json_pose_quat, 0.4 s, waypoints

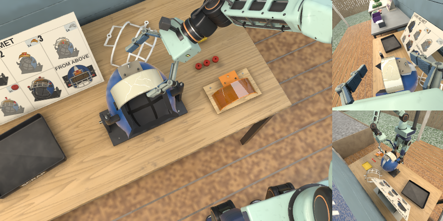R 524 324 1078, -11 81 -57, 99 13 0, 138. Base. Camera 115 367 1976, 30 -9 -95, -29 -96 0
{"arm": {"position": [0.524, 0.324, 1.078], "rotation": [0.349, -0.586, -0.666, -0.303], "gripper": 0.138}, "base": [0.000, 0.000, 0.000]}

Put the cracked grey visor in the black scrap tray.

{"arm": {"position": [0.516, 0.328, 1.077], "rotation": [0.355, -0.580, -0.670, -0.298]}}
